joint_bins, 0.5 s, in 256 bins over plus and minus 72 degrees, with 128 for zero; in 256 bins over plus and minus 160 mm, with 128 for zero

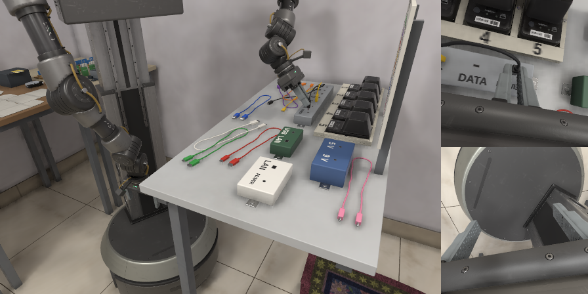R joints 22 -3 -124 38 -27 -16 9, 130 -71 506, -20 6 -98, -76 -64 11, 110. L joints 33 73 -86 119 -4 -63 -64, 405 481 872, 54 31 -78, 49 -87 0, 10. Torso joints 856. Base. Camera 1084 -253 1239, -76 43 -48, 51 86 -4

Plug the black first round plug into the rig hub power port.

128 128 128 128 128 128 128 255 126 126 127 124 134 130 124 0 128 128 128 128
